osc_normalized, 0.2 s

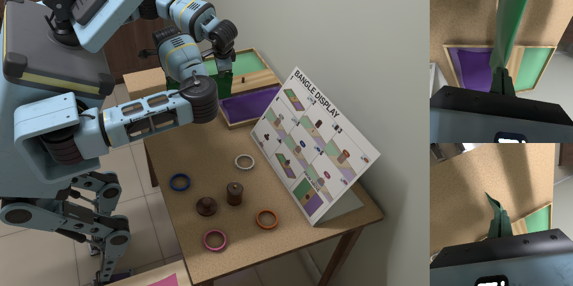R 420 118 168, 9 29 -95, 12 95 30, 2. L 598 96 164, 10 29 -95, 13 94 30, 2. Base. Camera 178 -963 1011, 24 64 -73, 94 -34 1

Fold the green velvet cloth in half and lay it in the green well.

[0.123, 0.209, 0.047, 0.112, -0.037, -0.027, 1.00, 0.118, 0.185, 0.044, 0.108, -0.038, -0.021, 1.00, 0.000, 0.000, 0.000]
